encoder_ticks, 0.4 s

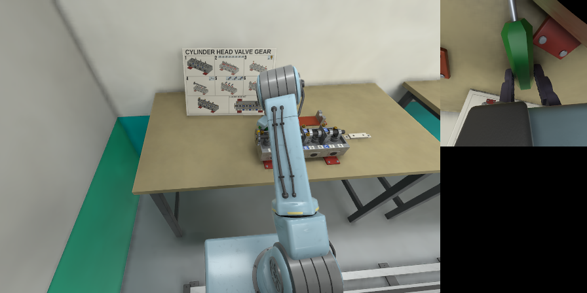R joints -3 55 -24 82 19 55 89, 667 -101 24, 7 7 -99, -66 75 0, 30. Torso joints 490. Base. Camera 17 178 674, 64 -5 -76, -8 -100 0
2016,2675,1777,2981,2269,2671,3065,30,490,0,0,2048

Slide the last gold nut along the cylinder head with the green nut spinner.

2027,2679,1793,2965,2248,2680,3019,20,490,0,0,2048
